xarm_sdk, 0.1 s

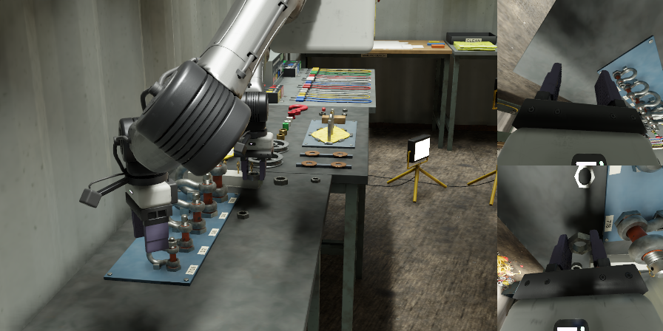R 193 -261 92, 0 0 -100, 100 4 0, 32. L 273 293 160, 0 0 -100, 59 -81 0, 57. Base. Camera -77 1221 597, 18 -94 -31, -98 -18 -2
right.set_servo_cartesian([192.7, -261.3, 92.2, -180.0, 0.0, 92.3])
right.set_gripper_position(293)
left.set_servo_cartesian([272.8, 292.9, 160.4, 179.7, 0.0, 36.3])
left.set_gripper_position(516)
base.move(0.0, 0.0, 0.0)

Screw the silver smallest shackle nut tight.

right.set_servo_cartesian([208.2, -247.5, 106.1, -180.0, 0.0, 119.2])
right.set_gripper_position(0)
left.set_servo_cartesian([279.9, 230.1, 141.0, 179.8, 0.1, 61.7])
left.set_gripper_position(312)
base.move(0.0, 0.1, 0.0)
